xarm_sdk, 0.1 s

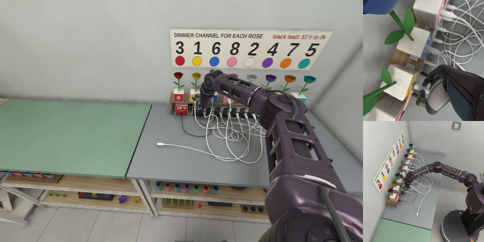R 652 -332 120, 72 46 -52, -27 -51 -82, 1, tips 14 29 90, 16 48 92, 6 38 53, -8 36 47, -18 35 43. Base. Camera 127 -35 544, 67 -29 -68, -39 -92 0
arm.set_servo_cartesian([652.3, -331.6, 120.1, -122.4, -14.0, -49.0])
arm.set_gripper_position(10)
arm.move_thumb(14.4, 29.3, 89.8)
arm.move_index(15.5, 48.1, 91.6)
arm.move_middle(5.7, 37.5, 53.0)
arm.move_ring(-8.3, 35.7, 47.2)
arm.move_little(-18.5, 35.2, 42.7)
base.move(0.0, 0.0, 0.0)

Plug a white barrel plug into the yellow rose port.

arm.set_servo_cartesian([657.0, -333.1, 121.5, -122.4, -14.0, -49.0])
arm.set_gripper_position(0)
arm.move_thumb(18.4, 50.0, 75.9)
arm.move_index(20.4, 26.6, 75.1)
arm.move_middle(5.7, 37.1, 53.5)
arm.move_ring(-8.5, 35.1, 47.6)
arm.move_little(-18.2, 35.2, 42.6)
base.move(0.1, 0.0, 0.0)
